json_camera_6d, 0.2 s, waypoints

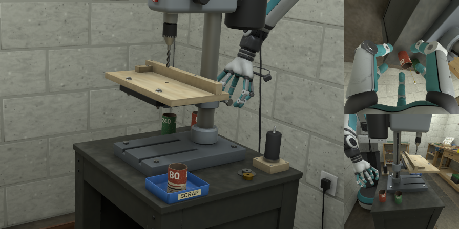R 195 -51 1843, -35 93 11, -91 -31 -27, 73, tips 0 -45 147, 42 -13 146, 26 36 146, -26 36 147, -43 -14 147. Camera 575, 5 -96 -28
{"arm": {"position": [0.195, -0.051, 1.843], "rotation": [0.217, 0.197, -0.956, -0.910, -0.315, -0.271], "gripper": 0.073, "thumb": [0.000, -0.045, 0.147], "index": [0.042, -0.013, 0.146], "middle": [0.026, 0.036, 0.146], "ring": [-0.026, 0.036, 0.147], "little": [-0.043, -0.014, 0.147]}}

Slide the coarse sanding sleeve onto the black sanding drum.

{"arm": {"position": [0.145, -0.051, 1.846], "rotation": [0.325, 0.215, -0.921, -0.830, -0.401, -0.387], "gripper": 0.073, "thumb": [0.000, -0.044, 0.147], "index": [0.042, -0.013, 0.146], "middle": [0.026, 0.036, 0.146], "ring": [-0.026, 0.036, 0.147], "little": [-0.042, -0.014, 0.147]}}
